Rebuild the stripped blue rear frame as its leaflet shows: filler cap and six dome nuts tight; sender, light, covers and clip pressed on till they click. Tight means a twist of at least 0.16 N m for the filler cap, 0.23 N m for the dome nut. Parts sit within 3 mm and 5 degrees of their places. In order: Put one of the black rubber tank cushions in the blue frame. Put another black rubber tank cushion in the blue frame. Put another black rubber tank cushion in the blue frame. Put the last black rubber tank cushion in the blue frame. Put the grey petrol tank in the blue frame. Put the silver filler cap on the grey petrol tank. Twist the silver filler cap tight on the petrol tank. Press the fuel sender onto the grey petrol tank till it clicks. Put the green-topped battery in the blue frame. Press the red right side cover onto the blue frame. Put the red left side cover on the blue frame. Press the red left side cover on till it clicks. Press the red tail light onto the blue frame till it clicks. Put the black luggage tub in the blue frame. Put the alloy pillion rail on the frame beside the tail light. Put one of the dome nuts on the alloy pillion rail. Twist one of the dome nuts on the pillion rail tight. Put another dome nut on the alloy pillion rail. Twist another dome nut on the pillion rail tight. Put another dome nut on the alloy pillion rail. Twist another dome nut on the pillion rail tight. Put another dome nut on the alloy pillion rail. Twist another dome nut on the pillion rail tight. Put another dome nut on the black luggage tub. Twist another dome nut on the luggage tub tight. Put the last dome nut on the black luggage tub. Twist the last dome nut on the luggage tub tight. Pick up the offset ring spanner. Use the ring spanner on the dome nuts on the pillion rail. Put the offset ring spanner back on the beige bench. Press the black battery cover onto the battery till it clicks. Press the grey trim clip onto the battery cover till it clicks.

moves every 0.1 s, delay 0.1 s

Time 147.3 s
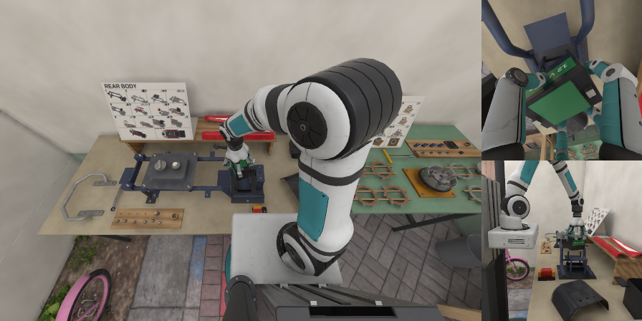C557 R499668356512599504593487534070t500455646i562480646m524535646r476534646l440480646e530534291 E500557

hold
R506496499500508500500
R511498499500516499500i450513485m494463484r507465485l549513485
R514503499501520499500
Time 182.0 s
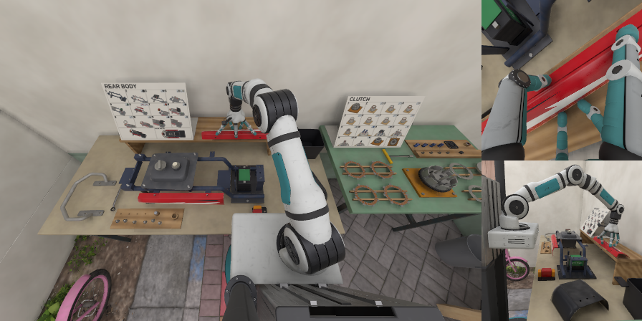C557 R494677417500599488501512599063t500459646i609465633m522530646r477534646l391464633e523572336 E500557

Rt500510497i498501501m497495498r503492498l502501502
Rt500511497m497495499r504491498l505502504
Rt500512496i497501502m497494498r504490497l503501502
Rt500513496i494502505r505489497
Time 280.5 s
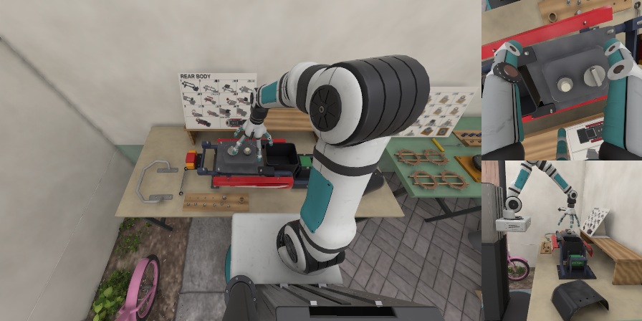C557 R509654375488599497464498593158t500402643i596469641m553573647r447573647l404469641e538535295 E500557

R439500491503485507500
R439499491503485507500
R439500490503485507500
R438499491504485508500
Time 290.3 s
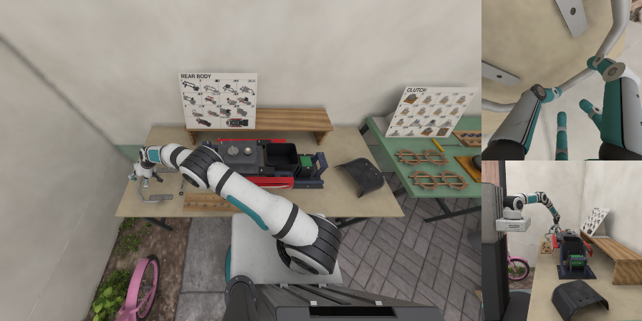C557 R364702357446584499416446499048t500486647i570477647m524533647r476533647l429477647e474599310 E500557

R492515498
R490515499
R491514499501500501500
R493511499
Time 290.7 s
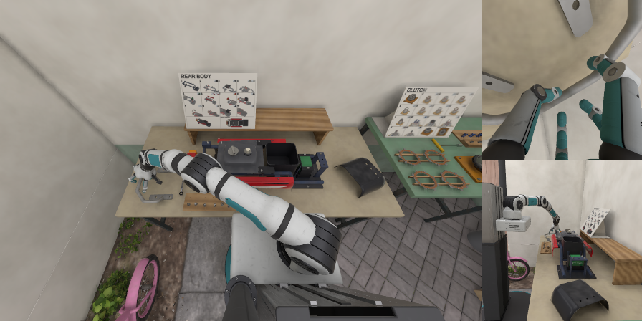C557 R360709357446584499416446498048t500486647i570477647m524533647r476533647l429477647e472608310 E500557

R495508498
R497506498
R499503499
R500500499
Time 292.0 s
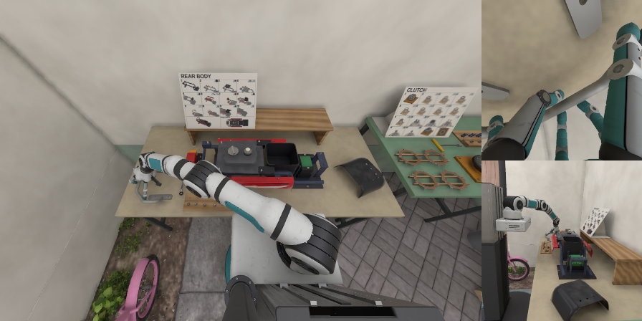C557 R357714357445584499416445498035t500494647i610463632m521528647r480529647l390463631e471617309 E500557

Rt500508495i502501498m496494497r503495497l499501499
Rt500518487i500502501m490486493r509487493l501502501
Rt500526478i496503504m484478488r515479487l505504504
Rt500527477i494503505m484477486r515477486l505504505
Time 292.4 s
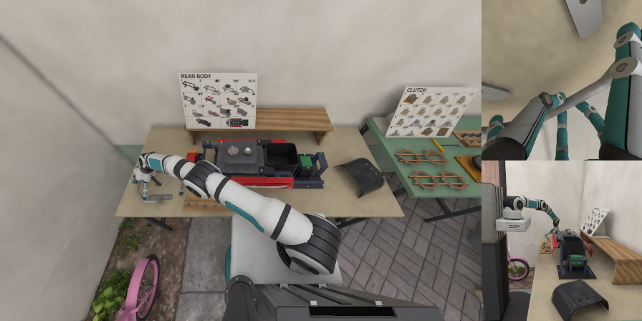C557 R357714357445584499416445498028t500498645i610463632m518527646r482527646l391463632e471617309 E500557

Ri494503505m487477487l506503505
Rt500525479i494502505r512477488l506502504
Ri494502504m489477488r511477488l506502504
Ri494502504m490476488l506502504
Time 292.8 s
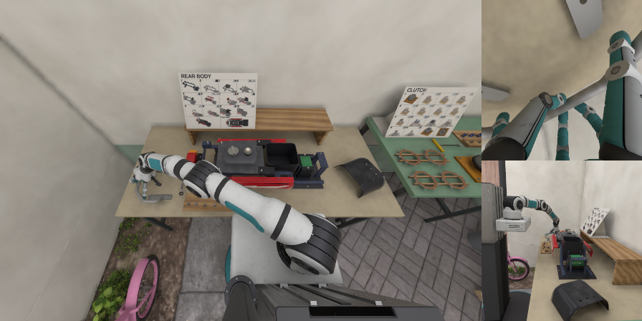C557 R357713357445584499416445498025t500499644i603466638m515526645r484526645l399467638e471617309 E500557

Rl507502504
Ri495502503r510477488l507502504
R502497499m490476487r510476488l507502504
hold
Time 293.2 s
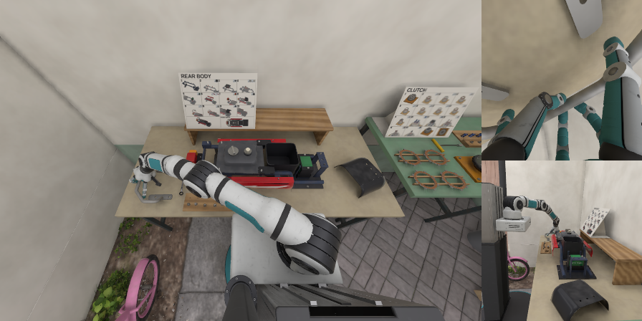C557 R357713357445584499416445498025t500499644i596469642m515526645r484526645l406469643e471617309 E500557

Ri497501502m491476487l504501502
R502497499
hold
Rm491475487r509476488
Ri507498495l488497493
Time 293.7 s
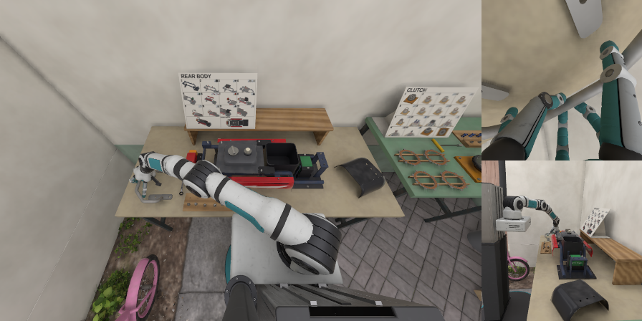C557 R357713357445584499416445498025t500499645i593470644m516526645r484526645l411471645e471617309 E500557

Ri508497494l486496492
Ri509497494l487496491
Ri510497492l490496492
Ri510497492l491497492
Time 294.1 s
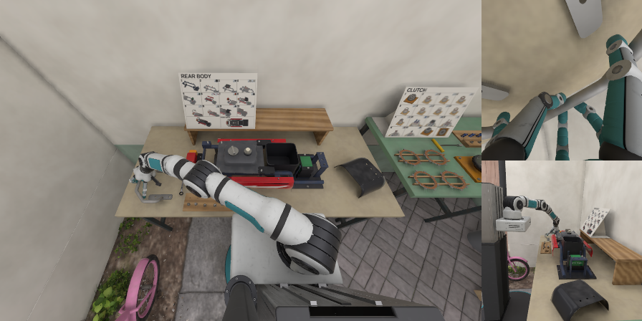C557 R357713357445584499416445498025t500499645i601467638m516526645r484526645l398467637e471617309 E500557

Ri509497492l492498493
Rl493499495
Ri505500496l493500495
hold
hold
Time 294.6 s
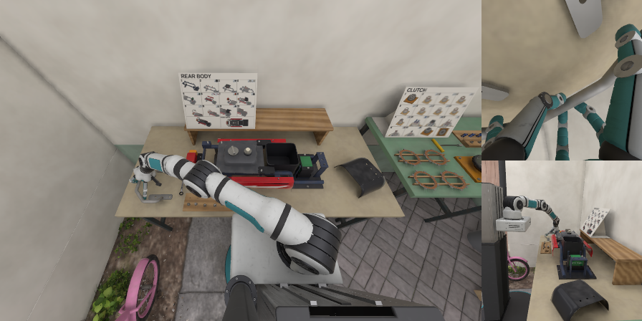C557 R357713357445584499416445498025t500499645i608463632m516526645r484526645l390463631e471617309 E500557

R504486499
R507475501
R514468505l498501498
R523469509i505503497l500504500
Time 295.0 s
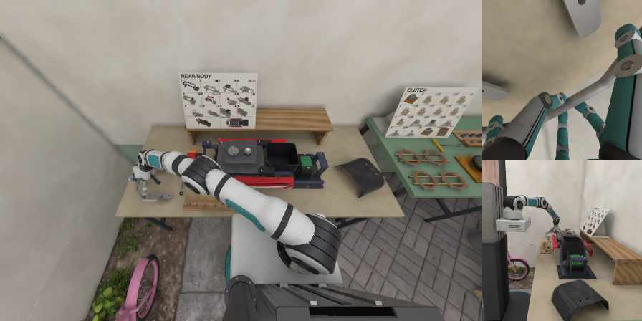C557 R359707357445583499417445498025t500499645i608463632m516526645r484526645l391463631e472611309 E500557

R531472514i506504496l500506500
R536478517i507506496l499508500
R534484515i507507496l496508499
R527488511i508507495l492508496
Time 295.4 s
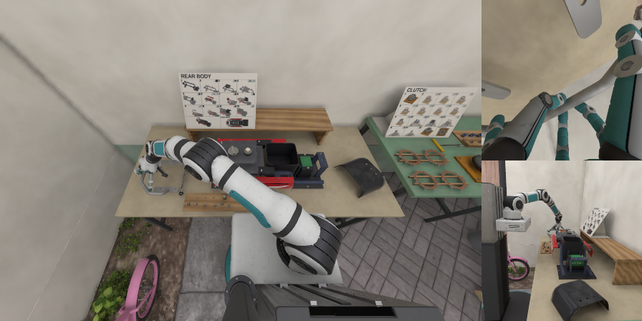C557 R373697364444583500417444498025t500499644i609464632m516526645r484526645l393464632e478591313 E500557

R516493505
R506496501
R502498499500501499500
R501497499500501499500
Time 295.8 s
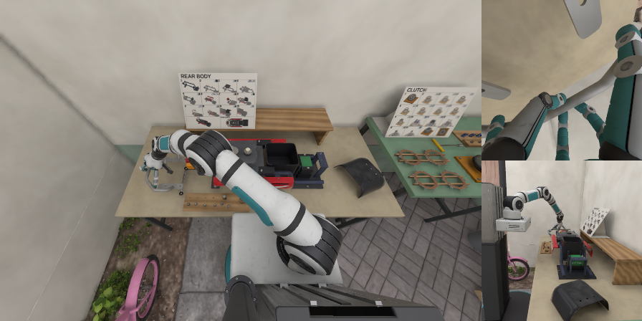C557 R377696366444583499417444498025t500499644i609464632m516526645r484526645l393464632e480588314 E500557

hold
R502497499500500498500
hold
hold
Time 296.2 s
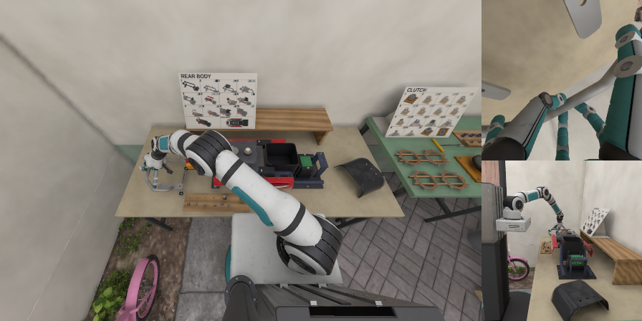C557 R377696366445584500416445499025t500499644i608464632m516526645r484526645l393464632e480588314 E500557

hold
hold
hold
R501498499
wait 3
B499500500
B490500500
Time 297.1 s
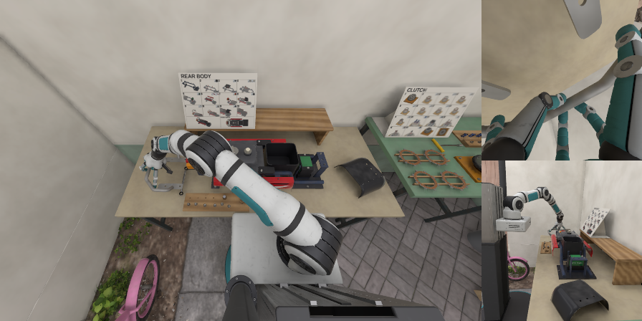C557 R377696366445584500416445499025t500499644i609464632m516526645r484526645l393464632e480589314 E500557

B476500501
B464500502
B463500502
B474501501
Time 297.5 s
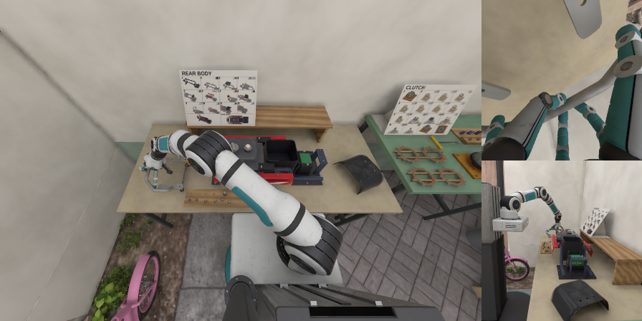C558 R377696365445584500416445499025t500499644i608464632m516526645r484526645l393464632e480588312 E500557

hold
R502500505
hold
hold
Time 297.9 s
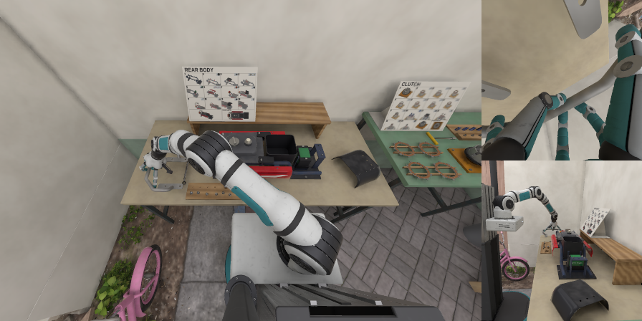C557 R377696367446584500416446499025t500499644i608464632m516526645r484526645l393464632e480589315 E500557

hold
hold
hold
hold
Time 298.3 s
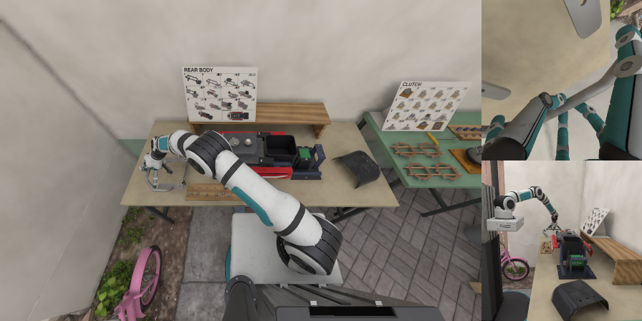C557 R377696366445584500416445499025t500499644i608464632m516526645r484526645l393464632e480589314 E500557

R502484499
R502469499
R501455499
R502450498
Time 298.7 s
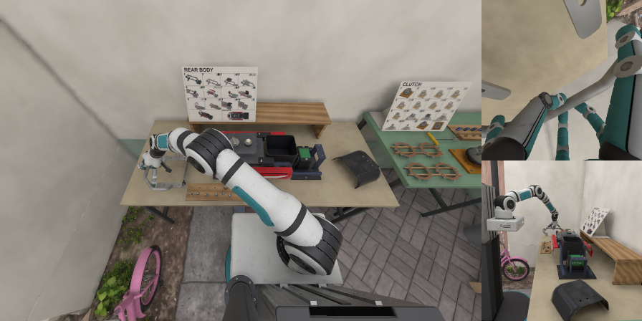C557 R377690366445584500416445499025t500499644i608464632m516526645r484526645l392465632e481585313 E500557

R503445499
R506447500
R514456505
R524466510
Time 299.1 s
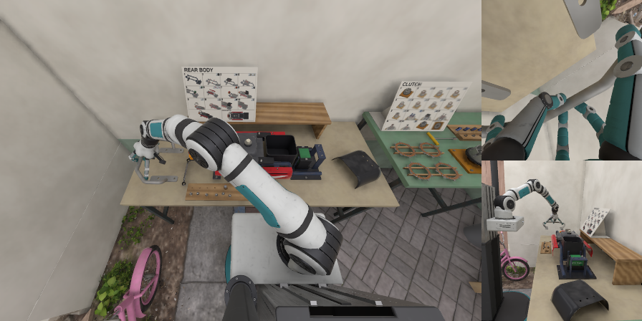C557 R377670366445584500416445499025t500499644i608464632m516526645r484526645l392465632e486573310 E500557

R536480516500500499500
R544489520500501499500
R549495523
R551496524
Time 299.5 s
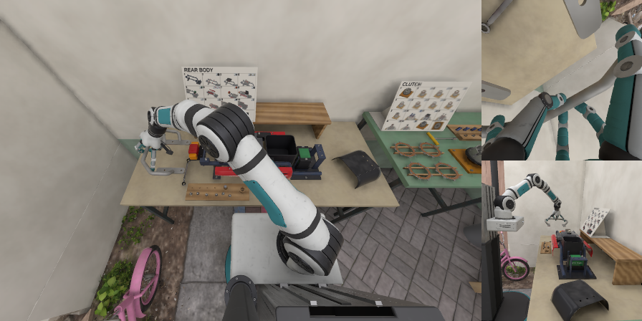C557 R391661373445584500416445500025t500499644i608464632m516526645r484526645l392465632e494564311 E500557

R551498524
R551498523500501499500
R551498523
R550498523
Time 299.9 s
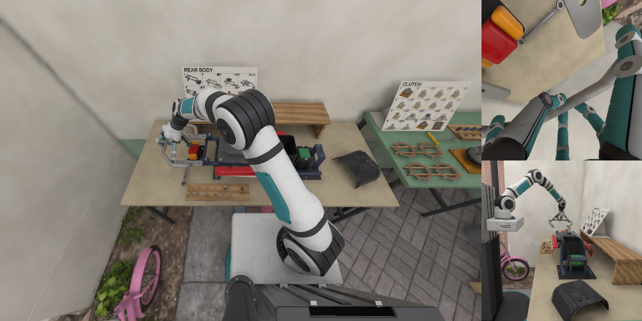C557 R412660383445584501416445500025t500499644i608464632m516526645r484526645l392465632e504558314 E500557

R544500520500501499500
R536502516
R525505510
R515507505
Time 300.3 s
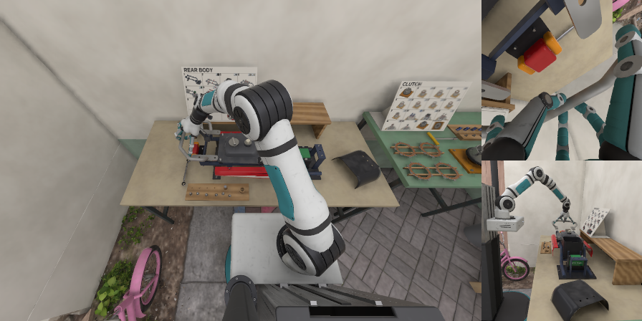C557 R430661392445584501416445501025t500499644i608464632m516526645r484526645l392465632e512556317 E500557

R507507501
R503505499
R501502499
hold
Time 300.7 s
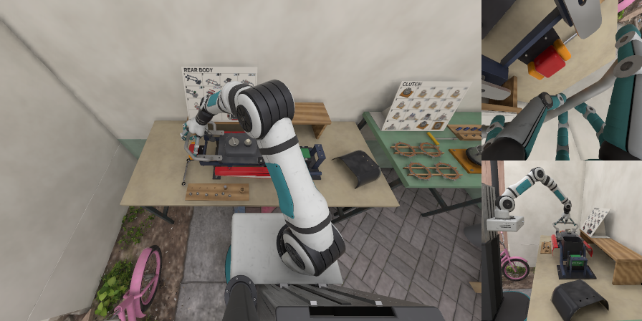C557 R434665394445584501416445501025t500499644i608464632m516526645r484526645l392465632e513557319 E500557

hold
hold
hold
R502499499500500496500
R503500500501500494500
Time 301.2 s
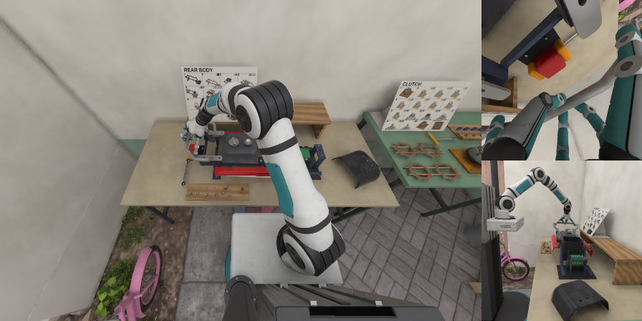C557 R434665394446584501416446501025t500499644i608464632m516526645r484526645l392465632e513557319 E500557

R502499500501500495500
hold
hold
hold
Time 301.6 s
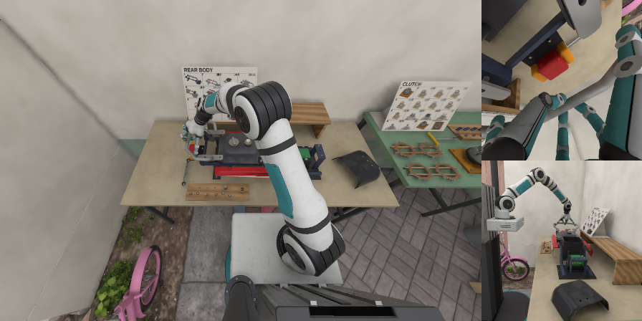C557 R434666394450587502413450501025t500499644i608464632m516526645r484526645l392465632e512558319 E500557

hold
R501498499
R501499499
R501501499499500499500
R502502499
R502502499
R502502499
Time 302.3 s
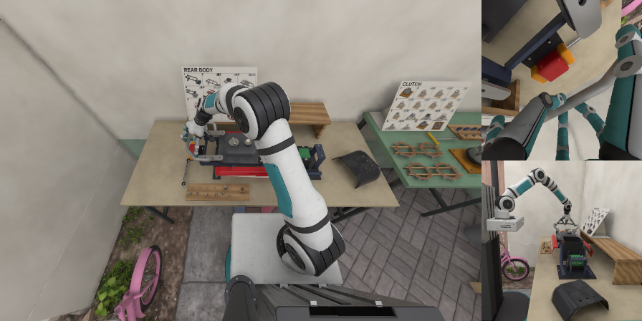C557 R434667394450587501413450502025t500499644i608464632m516526645r484526645l392465632e511559320 E500557

R501501499
hold
hold
hold
